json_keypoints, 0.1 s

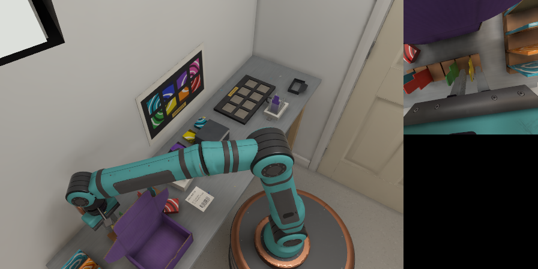R 724 -134 104, -8 12 -99, 82 57 0, 22. Base. Camera 519 373 1073, -18 -62 -77, -94 34 -5
{"arm": {"points": [734.1, -148.4, 222.9, 706.7, -145.6, 104.2, 741.3, -121.6, 104.3]}, "base": [0.0, 0.0, 0.000]}

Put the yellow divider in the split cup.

{"arm": {"points": [734.1, -147.2, 223.7, 716.1, -138.9, 104.9, 732.7, -127.5, 104.9]}, "base": [-0.1, -0.1, 0.000]}
